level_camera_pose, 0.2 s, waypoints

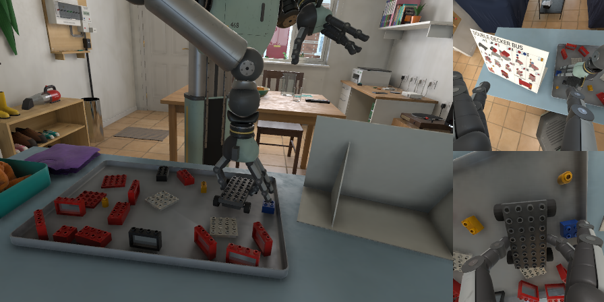R 52 358 623, 2 100 -1, 95 -2 -31, 57, tips 0 -39 145, 23 85 143, 0 36 146, -23 85 143. L 255 17 748, 19 77 -61, -98 22 -3, 126, tips 0 76 145, 23 -103 129, 0 -74 147, -23 -103 129. Base. Camera 410, 2 38 92, 100 -6 0
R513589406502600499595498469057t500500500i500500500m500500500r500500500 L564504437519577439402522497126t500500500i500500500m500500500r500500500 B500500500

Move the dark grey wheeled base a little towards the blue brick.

R513591406500600500595500469043t500518497m500472493 Li500501500r500501500
